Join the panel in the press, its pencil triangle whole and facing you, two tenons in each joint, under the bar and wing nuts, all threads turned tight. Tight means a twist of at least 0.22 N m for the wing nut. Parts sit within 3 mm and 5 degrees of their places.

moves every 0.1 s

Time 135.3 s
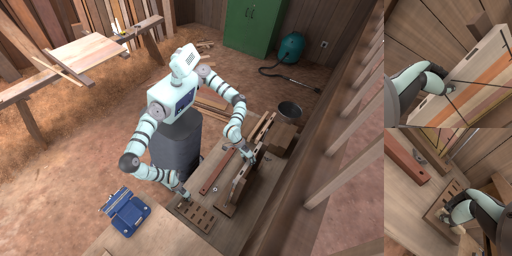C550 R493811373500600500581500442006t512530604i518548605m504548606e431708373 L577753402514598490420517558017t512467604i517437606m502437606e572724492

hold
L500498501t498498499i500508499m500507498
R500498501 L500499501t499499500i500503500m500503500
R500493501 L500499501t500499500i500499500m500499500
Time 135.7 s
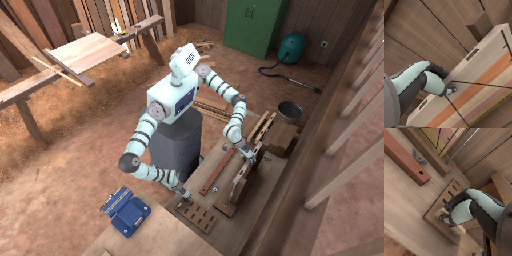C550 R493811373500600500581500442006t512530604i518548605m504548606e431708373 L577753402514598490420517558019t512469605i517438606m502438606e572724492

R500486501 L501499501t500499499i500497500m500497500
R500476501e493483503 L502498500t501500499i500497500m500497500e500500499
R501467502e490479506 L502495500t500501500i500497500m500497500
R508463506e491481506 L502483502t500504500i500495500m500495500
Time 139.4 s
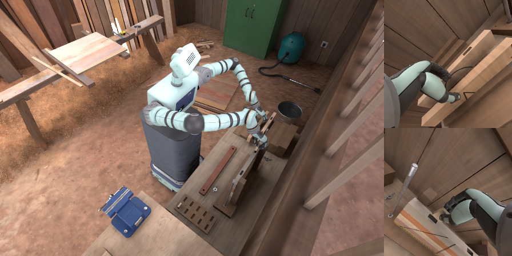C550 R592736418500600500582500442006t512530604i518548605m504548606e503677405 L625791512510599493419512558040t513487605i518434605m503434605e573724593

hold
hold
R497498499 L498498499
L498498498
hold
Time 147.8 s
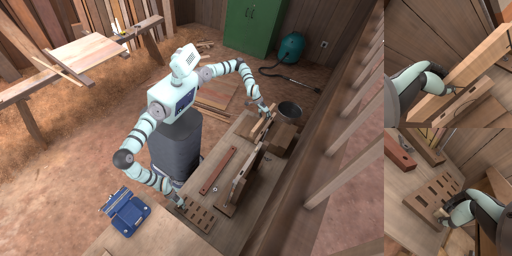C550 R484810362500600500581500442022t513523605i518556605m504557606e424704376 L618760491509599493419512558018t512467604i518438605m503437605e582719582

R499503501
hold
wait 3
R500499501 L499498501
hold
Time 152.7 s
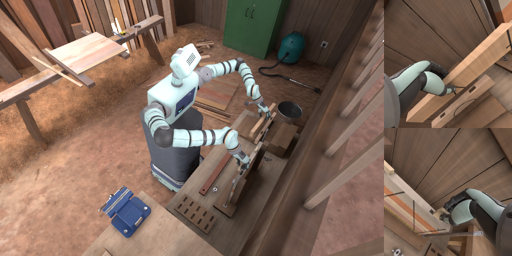C550 R565734385499600500581501442006t512530604i518548605m504549605e472674384 L618760492509599493419512558018t512467604i518438605m503437605e582719582

R512507492
R504504496
hold
R498499499
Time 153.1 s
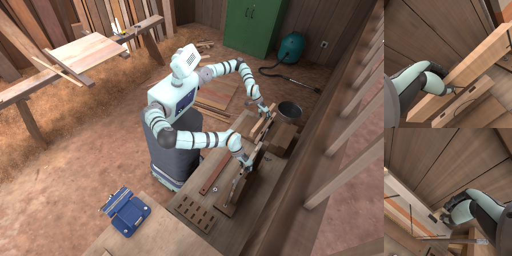C550 R567736384499600500581501442006t512530604i518548605m504549605e475676385 L618760492509599493419512558018t512467604i518438605m503437605e581719582

hold
hold
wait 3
R497499500
hold
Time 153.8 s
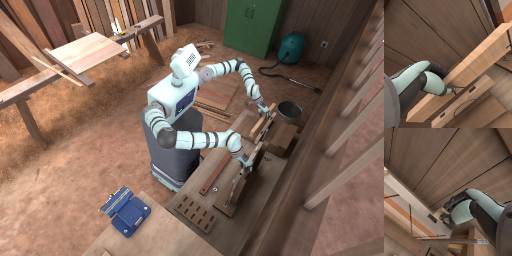C550 R567736384500600500581500442006t512530604i518548605m504549605e475676385 L618760492509599493419512558018t512467604i518438605m503437605e581719582

hold
hold
R498502500500502499500
R497505501500504498500
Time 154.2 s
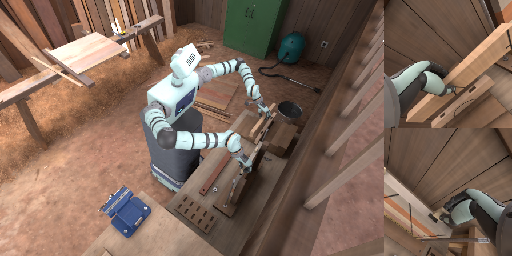C550 R567737384500600500580500440006t512530604i518548605m504549605e475677384 L618760492509599493419512558018t512467604i518438605m503437605e581719582

R497506502500504498500
R498505501500504498500
R498502500
hold
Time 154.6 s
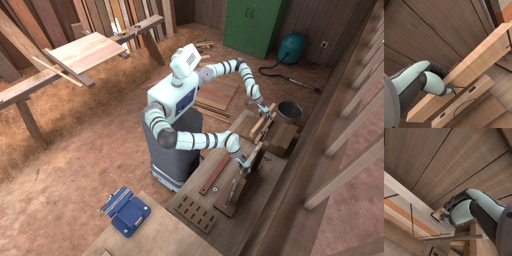C550 R566740384503600500577498437006t512530604i518548605m504549605e475677384 L618760492509599493419512558018t512467604i518438605m503437605e581719582

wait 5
R499500501
R500501501500501500500
R500502500
R499502500
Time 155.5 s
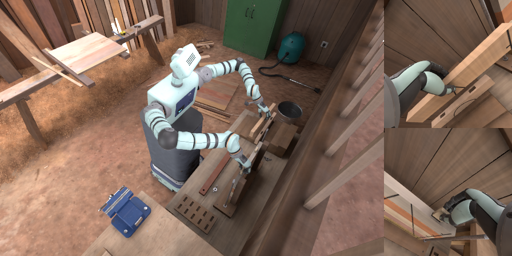C550 R567741384502600500577498436006t512530604i518548605m504549605e476677384 L618760492509599493419512558018t512467604i518438605m503437605e581719582

R498503500
R498505500
R498507500
R498508501
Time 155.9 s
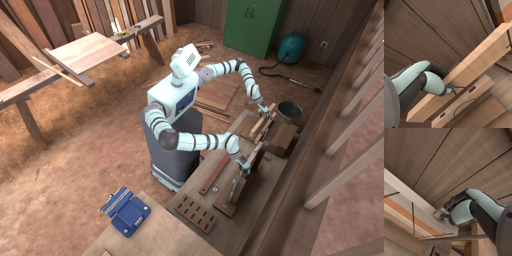C550 R567743384502600500577498436006t512530604i518548605m504549605e477679384 L618760492509599493419512558018t512467604i518438605m503437605e581719582

R499508501e506503501
R499507500e503501501
R498503500
hold
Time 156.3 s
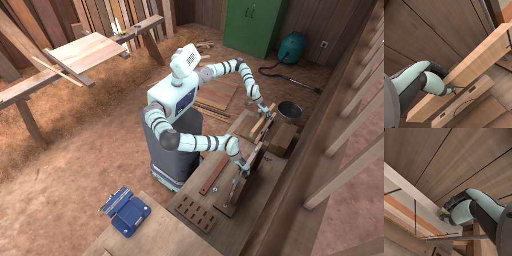C550 R567746384502600500577498436006t512530604i518548605m504549605e478679384 L618761492509599493419512558018t512467604i518438605m503437605e581719582

L499497500
hold
Rt499501500i499501500m500500501
Rt500501500i500501500m500500501
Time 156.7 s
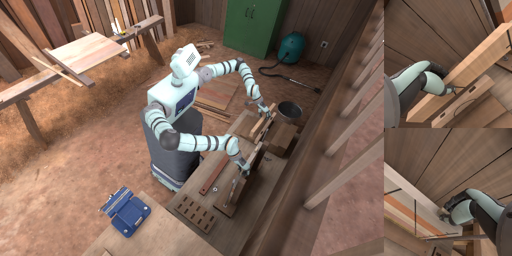C550 R567746384502600500577498436008t511529605i518549605m504550606e478679384 L618760492509599493419512558018t512467604i518438605m503437605e581719582

Rt500499500m500501500
Rt500499500i501500500
Rt500498500i500501500m500502499
Rt500498500i500502500m500503500
Rt501494500i500506500m500506500
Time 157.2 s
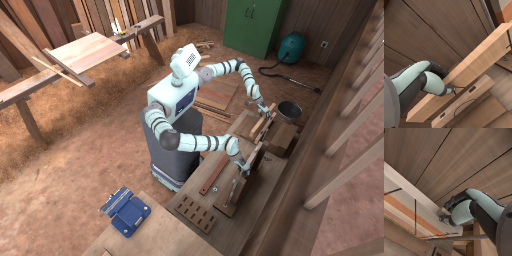C550 R567747384502600500577498436011t511528605i518550605m504552605e478679384 L618760492509599493419512558018t512467604i518438605m503437605e581719582

Rt501489500i500512500m500511500
Rt501485500i500516500m500515500
Rt501482500i499518500m500516500
Rt500485500i499514500m500513500
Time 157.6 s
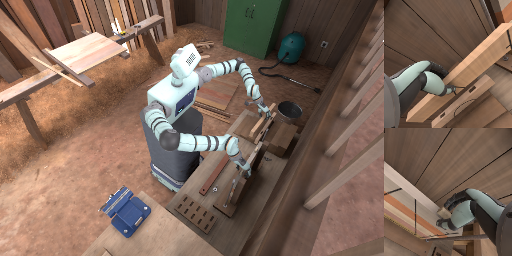C550 R567747384502600500577498436040t512514605i518566606m504566605e478679384 L618760492509599493419512558018t512467604i518438605m503437605e581719582

Rm500508500
Ri500504500
hold
Rm500501500
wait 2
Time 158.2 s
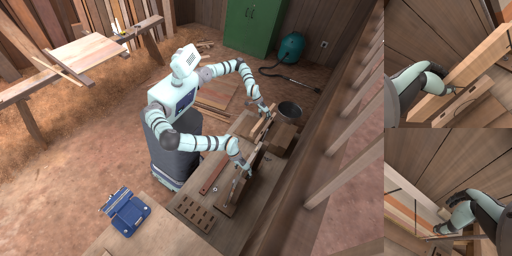C550 R567747384502600500577498436058t512504605i518574606m504575605e478679384 L618760492509599493419512558018t512467604i518438605m503437605e581719582

hold
R498496500
R497486501
R496476503
R491477509
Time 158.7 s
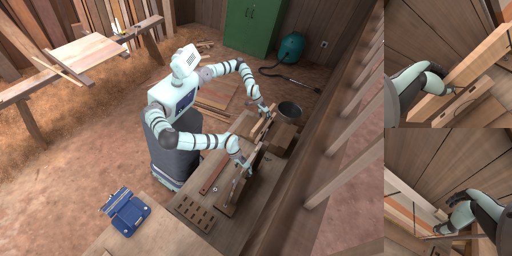C550 R566741385502600500577498436058t512504605i518574606m504575605e476677385 L618760492509599493419512558018t512467604i518438605m503437605e581719582

R484483516500499500500
R476492523
R471501529500499500500 L497496498
R472508530500499501500 L491491489
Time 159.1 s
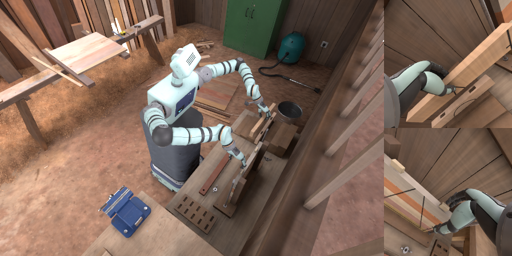C550 R557738395503600499578497437058t512504605i518574606m504575605e470672385 L618760492509599493419512558018t512467604i518438605m503437605e582719582

R476514529500499501500 L485485479
R484526525501499501500 L479480469500499500500
R490536522501498501500 L474476462
R494542520e524515501 L472475459
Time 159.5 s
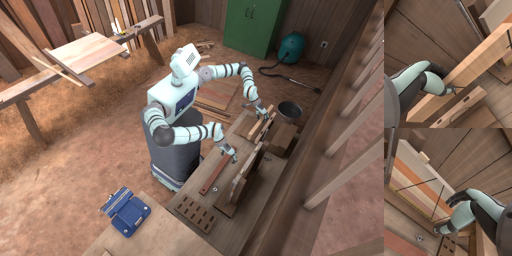C550 R550749406502600500579498439058t512504605i518574606m504575605e472674385 L609753479509599493419512557018t512467604i518438605m503437605e587721570

R495544520500499501500 L471474459
R495544520500498501500 L471473459499500501500
R496544520 L471473460
R496544520501499500500 L471473460
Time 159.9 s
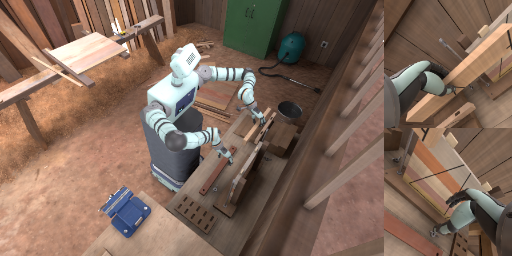C550 R549770415500600500580499440058t512504605i518574606m504575605e485684386 L597742461508599493418511557018t512467604i518438605m503437605e592717548

R496544520501499500500 L471474459500499500500
R496544520500498500500e525535507 L471476458
R496544520e524536510 L471479457
R496543517500499500500e519538509 L472485456499500500500
